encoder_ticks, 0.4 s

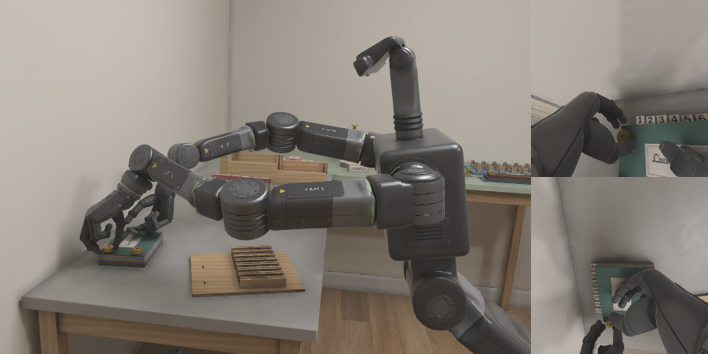R joints 110 4 -113 51 -58 46 -18, 720 74 67, 54 78 -32, -18 -26 -95, 13, tips 15 33 124, 23 61 125, 6 61 125, -10 40 66, -21 39 60. L joints 93 12 -70 48 38 -83 66, 743 166 46, 0 0 -100, -84 -54 0, 28, tips 19 -23 125, 24 -66 125, 6 -66 125, -10 -40 66, -22 -39 59. Torso joints 166. Base. Camera 212 1143 477, 15 -96 -23, -99 -17 4
3299,2098,763,2625,1384,2570,1848,13,15,33,124,23,61,125,6,61,125,-10,40,66,-21,39,60,3111,2184,1255,2598,2484,1100,2800,28,19,-23,125,24,-66,125,6,-66,125,-10,-40,66,-22,-39,59,166,0,0,2048

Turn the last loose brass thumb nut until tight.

3284,2106,760,2635,1376,2547,1841,20,15,32,124,23,61,125,8,77,127,-10,40,65,-21,39,59,3094,2238,1249,2726,2486,1046,2850,24,14,-27,124,24,-66,125,6,-67,125,-10,-40,66,-21,-39,59,166,0,0,2048
